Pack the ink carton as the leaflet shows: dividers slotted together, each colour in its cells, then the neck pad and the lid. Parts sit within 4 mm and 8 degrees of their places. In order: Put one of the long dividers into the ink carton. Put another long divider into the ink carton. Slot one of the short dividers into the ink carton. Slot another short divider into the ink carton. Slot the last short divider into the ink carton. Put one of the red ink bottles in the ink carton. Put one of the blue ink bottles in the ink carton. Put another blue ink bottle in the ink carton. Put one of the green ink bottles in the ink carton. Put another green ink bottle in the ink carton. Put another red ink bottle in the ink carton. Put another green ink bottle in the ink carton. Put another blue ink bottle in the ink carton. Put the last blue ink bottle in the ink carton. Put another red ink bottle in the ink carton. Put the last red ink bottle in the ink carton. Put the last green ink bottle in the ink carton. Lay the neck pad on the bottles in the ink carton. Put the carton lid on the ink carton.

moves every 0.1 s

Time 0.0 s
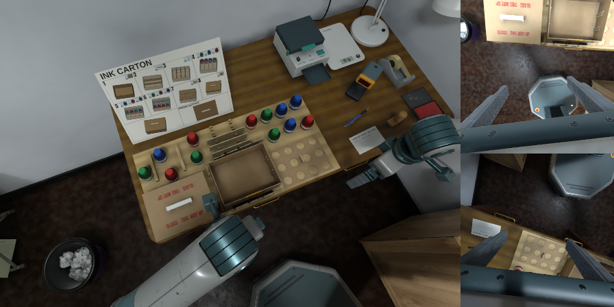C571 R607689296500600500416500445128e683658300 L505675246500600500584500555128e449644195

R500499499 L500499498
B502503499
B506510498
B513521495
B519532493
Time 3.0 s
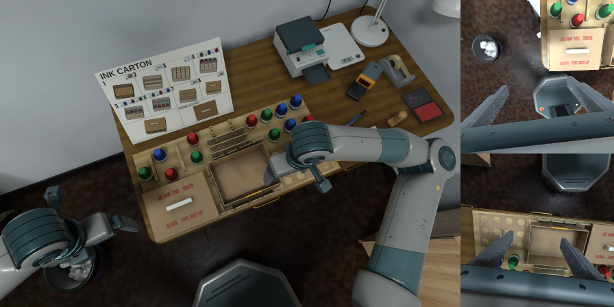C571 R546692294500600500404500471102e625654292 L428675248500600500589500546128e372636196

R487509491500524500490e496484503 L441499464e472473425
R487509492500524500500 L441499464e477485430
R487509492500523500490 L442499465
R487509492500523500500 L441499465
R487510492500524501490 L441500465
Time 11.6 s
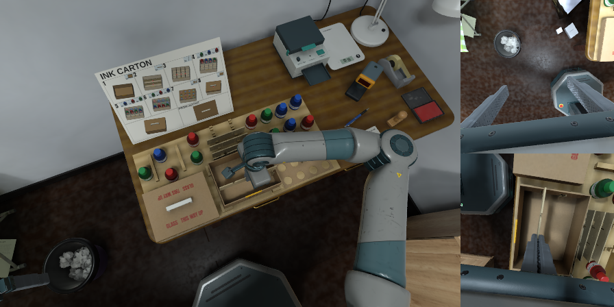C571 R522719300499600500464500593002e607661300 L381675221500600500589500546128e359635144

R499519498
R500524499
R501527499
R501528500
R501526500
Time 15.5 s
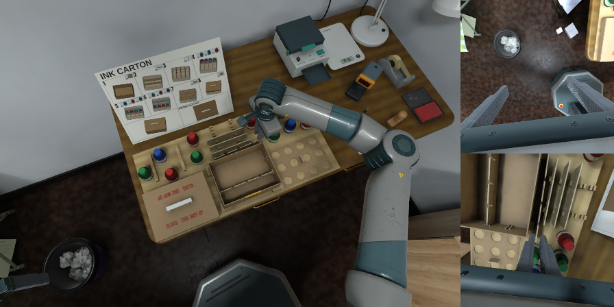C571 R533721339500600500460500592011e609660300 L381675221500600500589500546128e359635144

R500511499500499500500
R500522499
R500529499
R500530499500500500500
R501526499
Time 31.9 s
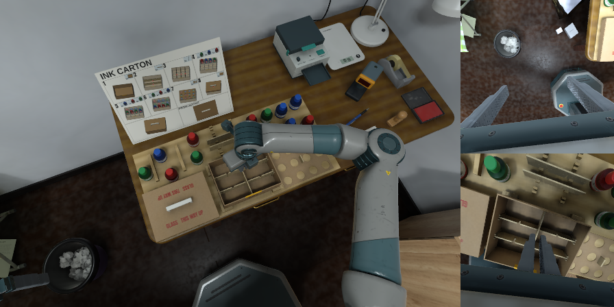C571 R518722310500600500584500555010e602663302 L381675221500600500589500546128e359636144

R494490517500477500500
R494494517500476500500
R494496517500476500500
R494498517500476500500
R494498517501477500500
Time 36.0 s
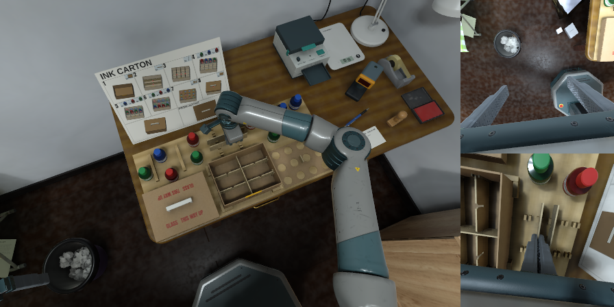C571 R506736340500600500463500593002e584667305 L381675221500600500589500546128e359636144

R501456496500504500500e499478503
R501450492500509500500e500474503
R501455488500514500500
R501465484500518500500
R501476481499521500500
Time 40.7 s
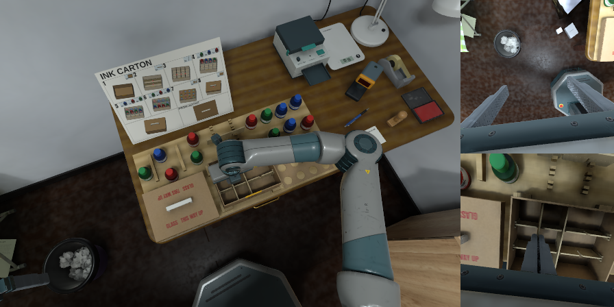C571 R507733301500600500593500536002e592669303 L381675221500600500589500546128e359635144

R501515499
hold
R501503500500500500514
R501500499500500500508
R500500499
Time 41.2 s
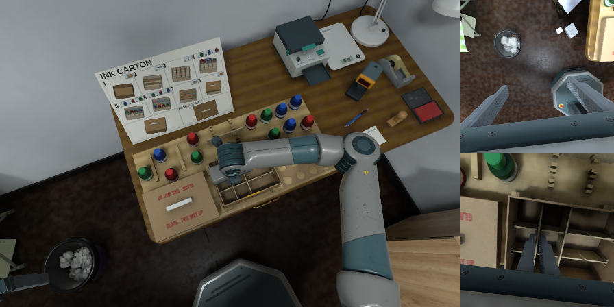C571 R507737301500600500593500536010e592671303 L381675221500600500589500546128e359635144

hold
hold
R501499500
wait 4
R501486500
R501473501500498500500
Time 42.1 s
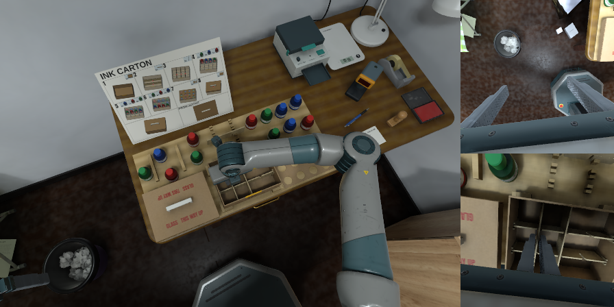C571 R507735301500600500593500536010e592671303 L381675221500600500589500546128e359635144

R500462506500493500500e497476505
R500461511500488500500e498477504
R500468517500483500500e497479504
R499477520500480500500
R499487521500478500500
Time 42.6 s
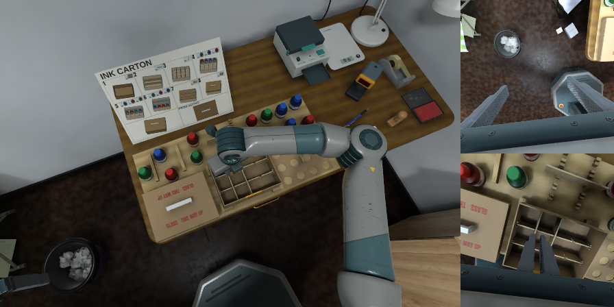C571 R507722307500600500584500554010e591663304 L381675220500600500589500546128e359636144

R499491523500477500500
R499495523500476500500
R499497523500476500500
R499498523501476500500
R499499523501476500500
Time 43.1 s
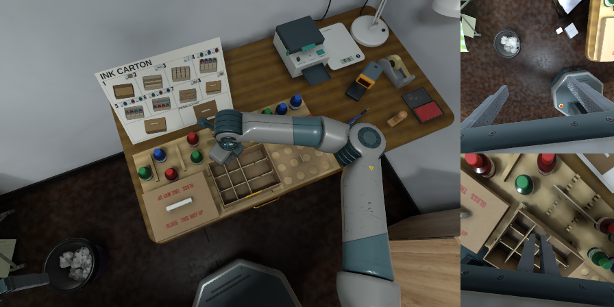C571 R506720317501600500560500580010e589661305 L381675221500600500589500546128e359636144

R499499524501476501500
R499499524500477501500
R499499524500477501500
R499498523500476500505
R499499523501476500500
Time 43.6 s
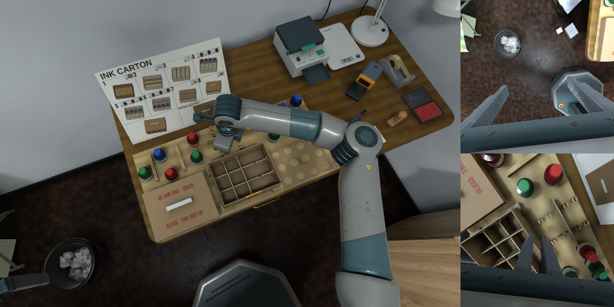C571 R505720327500600499529501596015e587660305 L381675221500600500589500546128e359636144

R499499523501476500497
R499499523501476500500
R499499523501476500500
R499500523501476500500
R499501524500476501500
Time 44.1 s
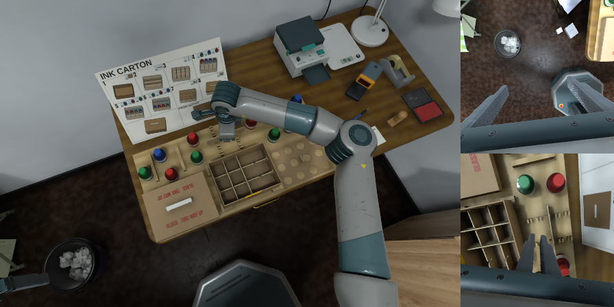C571 R504720337500600500494500600012e583659306 L381675221500600500589500546128e359636144

R499502524500477501500
R499502522500478500500
R499502518501481500500
R500501514501485500500
R501501508501491500500
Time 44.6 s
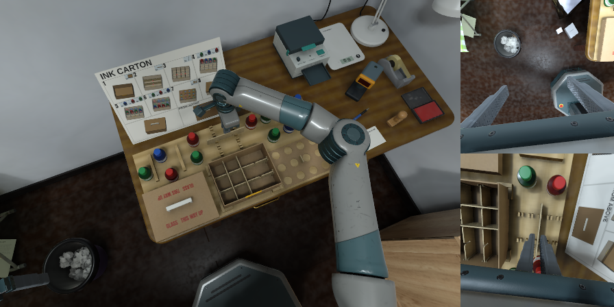C571 R504721346500600500466501594012e579658306 L381675221500600500589500546128e359636144

R501500504
hold
hold
hold
R501505499
R501512499
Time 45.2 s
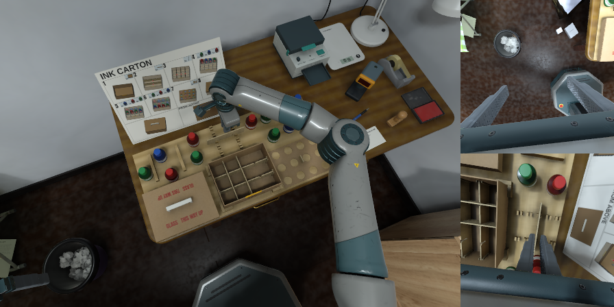C571 R504721346500600500464500593012e579659306 L381675221500600500589500546128e359636144

R501524499
R501532499500499501500
R501533499
R501528499
R500520499500500500500
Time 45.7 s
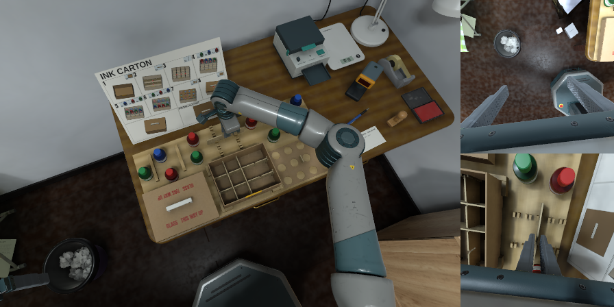C571 R504734346500600500463500593012e579665306 L381675221500600500589500546128e359636144

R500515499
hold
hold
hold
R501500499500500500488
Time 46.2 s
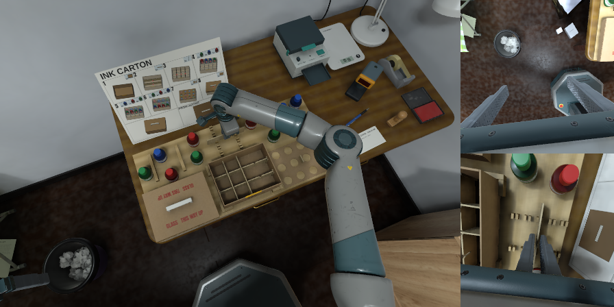C571 R503737346500600500463500593012e578667305 L381675221500600500589500546128e359636144

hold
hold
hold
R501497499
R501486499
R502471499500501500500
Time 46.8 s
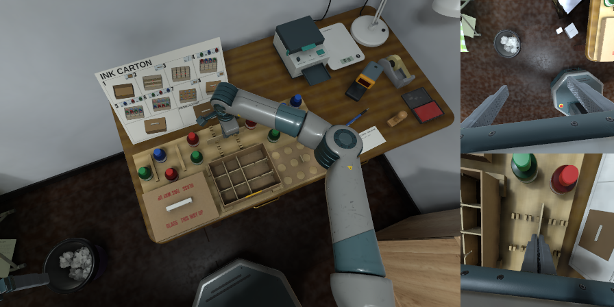C571 R503735346500600500463500593002e578666305 L381675221500600500589500546128e359636144

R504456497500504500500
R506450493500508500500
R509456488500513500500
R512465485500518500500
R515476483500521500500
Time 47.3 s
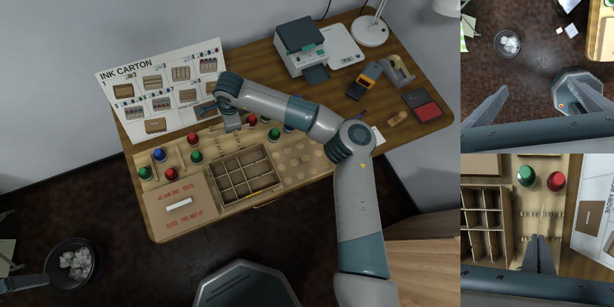C571 R506718342500600500479500598002e582658306 L381675220500600500589500546128e359636144

R516482481499523500500e518491498
R516488480499524500500
R516491480499525500500
R516495480500525500500
R516497480500525500500
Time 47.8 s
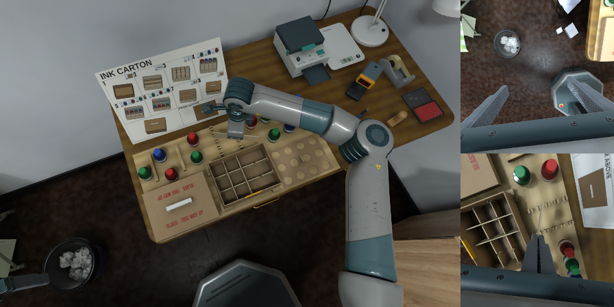C571 R513714334500600500515500599002e591656305 L381675221500600500589500546128e359635144

R517499480500524500500
R517499480499524500500
R517500480499524500500
R516500480499525500500
R516500479500525500500
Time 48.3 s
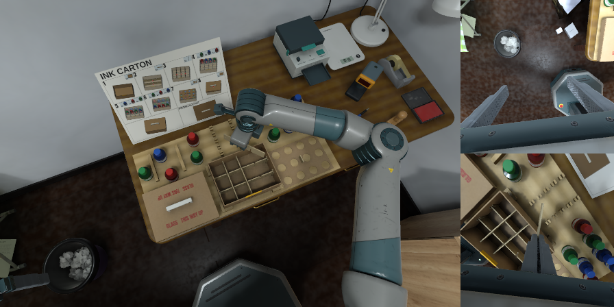C571 R519714326500600500549500587002e600656303 L381675221500600500589500546128e359635144

R516500479500525500500
R516500479500524500500
R516500480499524500500
R516500480499524500500
R516501480499525500500
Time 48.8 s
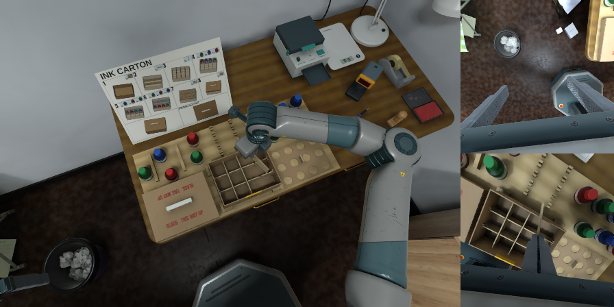C571 R526714318500600500577500564002e608657300 L381675221500600500589500546128e359635144

R516502480500525500500
R515502480500524500500
R513502483500520500500
R510501487499515500500
R507501492499509500500
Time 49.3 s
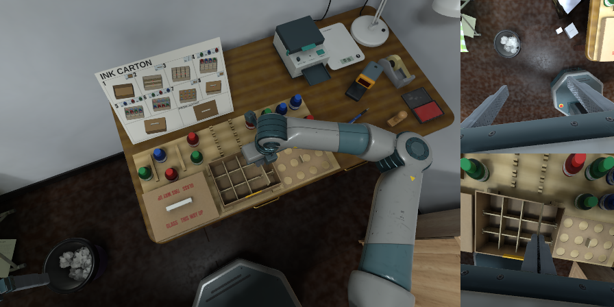C571 R531715311500600500592500538002e614658297 L382675221500600500589500546128e359635144

hold
hold
hold
R500501500504500501500
R500502500508500503500e506497497
R500505499
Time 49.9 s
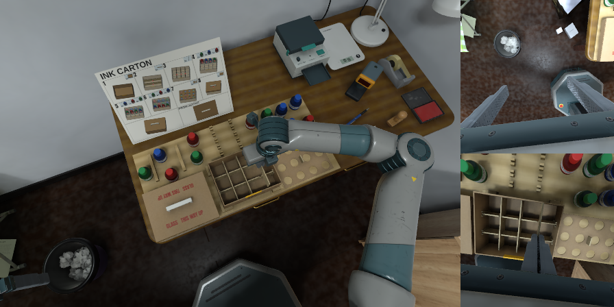C571 R532716311499600503593500536002e616658297 L381675221500600500589500546128e359635144

R501506499505500502500
R501506498
R501505497500500500500
R501504497498500499500
R501504498496500499500
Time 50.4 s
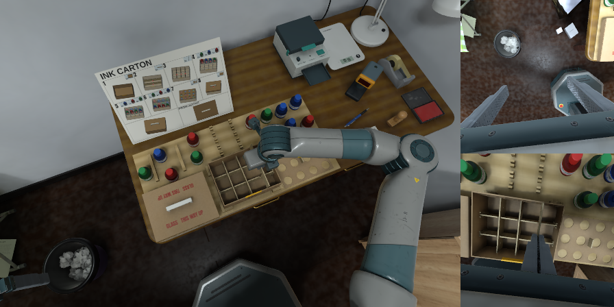C571 R532718310498600507593500536002e618658296 L381675221500600500589500546128e359635144

R500506500494500498500
R500509501494500498500
R500514501
R500519501
R501524500
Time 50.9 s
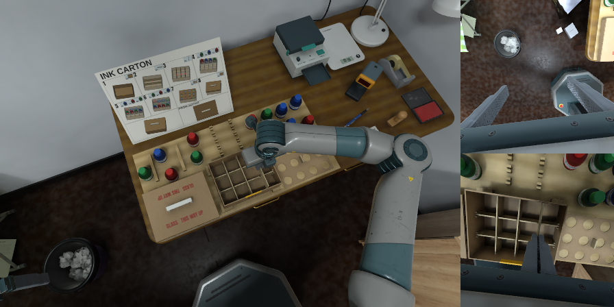C571 R532723310500600500593500536002e615661297 L381675221500600500589500546128e359635144

R501527500
R501527499
R500525500
R500520499
R500515499
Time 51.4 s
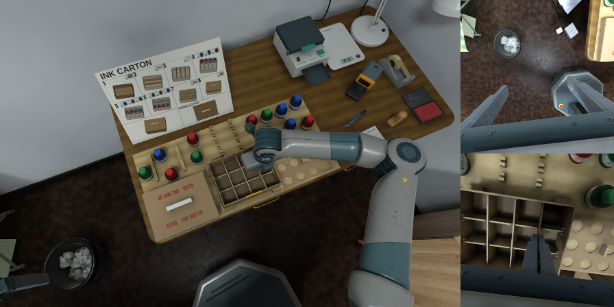C571 R532734311500600500593500536002e615666296 L381675221500600500589500546128e359635144

hold
R501503499500500500514
R501500500500500500508
hold
hold
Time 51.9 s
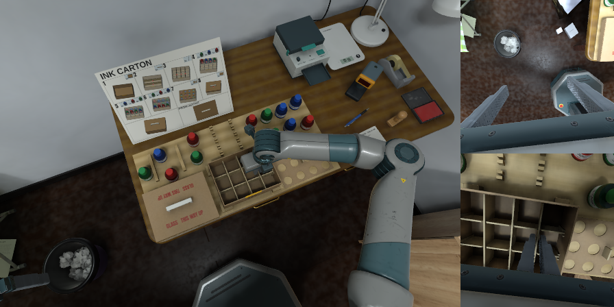C571 R532737311500600500593500536010e615667296 L381675221500600500589500546128e359635144

hold
hold
R500486499
R499473500
R492460503500498500500
R484458508500496500508
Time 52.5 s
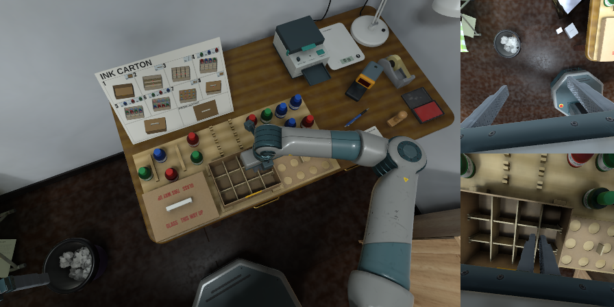C571 R530728311500600500593500537010e615664296 L382675221500600500589500546128e359635144

R469464516500492500500
R457476523500489500506e454489518
R447487527500486500500
R443494530500485500507
R441497530500484500500
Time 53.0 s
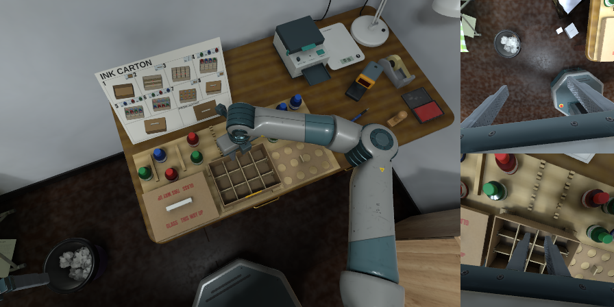C571 R511720322500600499585500553031e596660303 L381675221500600500589500546128e359635144

R441498530501484500506
R441499530501485500500
R441499531501485501504
R441501531501485501500
R444502530502485501500
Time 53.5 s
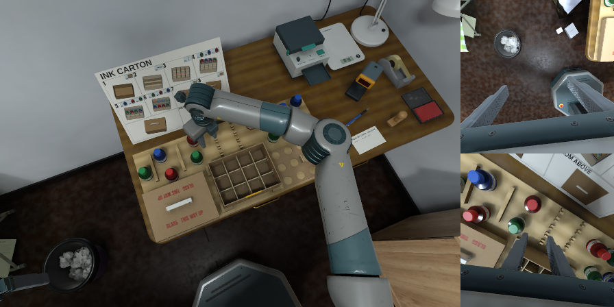C571 R485720335501600498571501570041e568659306 L381675221500600500589500546128e359635144

R453504525502487501500
R465504519502490501500
R480503512
hold
hold
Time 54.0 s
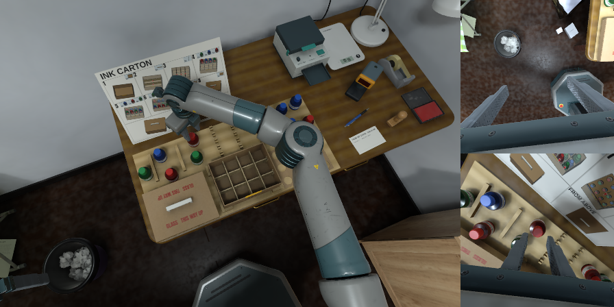C571 R473721341500600499563500578041e550658305 L381675221500600500589500546128e359635144

hold
hold
hold
R501506499
R501513499
R501520499
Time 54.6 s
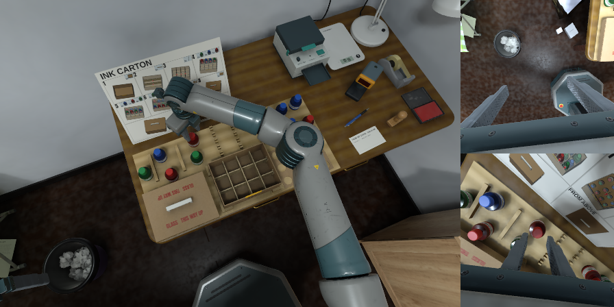C571 R473723341500600500563500578041e551659304 L381675220500600500589500546128e359635144

R501522499
R501520499
R501516499
hold
hold
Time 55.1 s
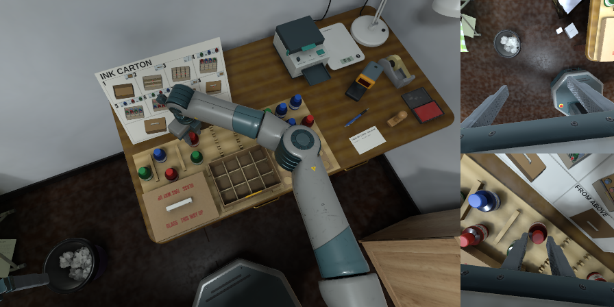C571 R473731341500600500563500578041e550663304 L381675221500600500589500546128e359635144

R501500500
R501499500500500500460
hold
hold
hold
R502497499
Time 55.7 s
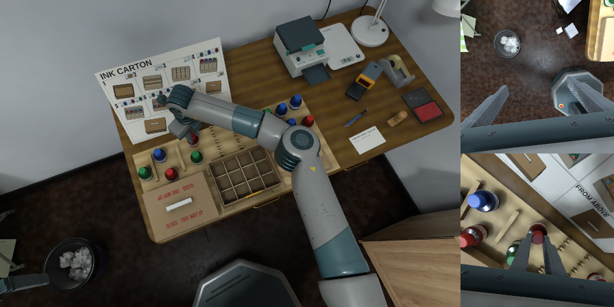C571 R473731341500600500563500578024e550663304 L381675220500600500589500546128e359635144

R502485499
R502471499
R503456497500499500500
R507449492500498500500
R514449482500496500500
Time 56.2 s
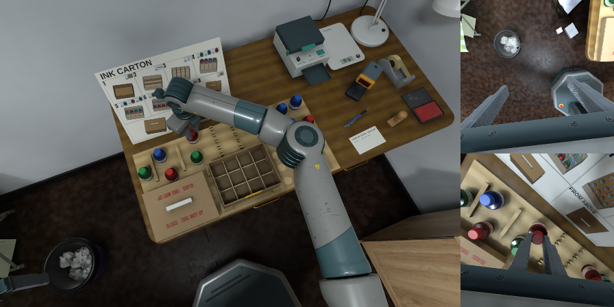C571 R474719340500600500562500578024e552657305 L381675221500600500589500546128e359635143

R523456471500493500500
R533470460499490500500
R540484451499488500500
R543495446499487500500
R543502445498487499500
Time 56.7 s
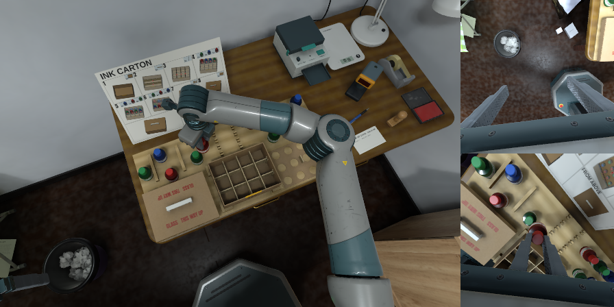C571 R486708324500600502551499586024e569653307 L381675221500600500589500546128e359635144

R537504453498489499500
R529504463498492499500
R518503477499495500500
hold
hold
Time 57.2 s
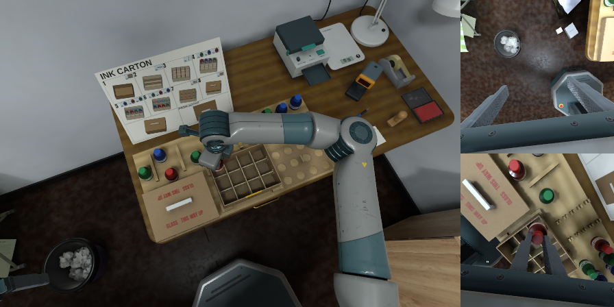C571 R497709310500600500541500591024e581655306 L381675220500600500589500546128e359635144

hold
hold
R501504499
R500510499
R500520499
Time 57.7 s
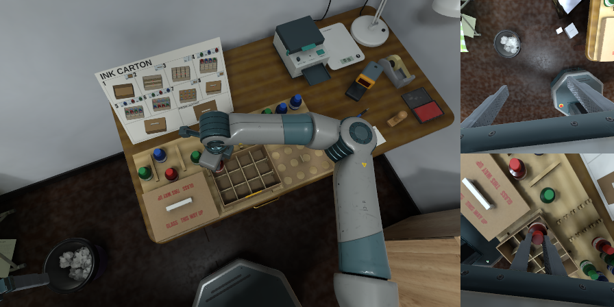C571 R497710310500600500540500591024e581656306 L381675221500600500589500546128e359635144

R500527499
R501534499
R502537499e502518498
R502534499e502516498
R501527500e499511499
